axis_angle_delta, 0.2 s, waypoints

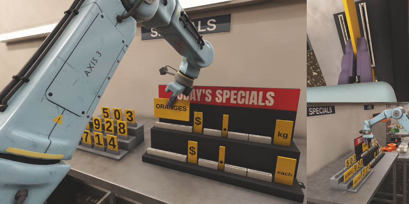R 612 -11 213, 0 50 -87, 100 -1 0, 3. Base. Camera 30 -233 357, 87 44 -22, 44 -90 -3

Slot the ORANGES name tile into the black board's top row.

position: 0.7 -0.1 -0.5; gripper: 0.0
base: 0.0 0.0 0.0
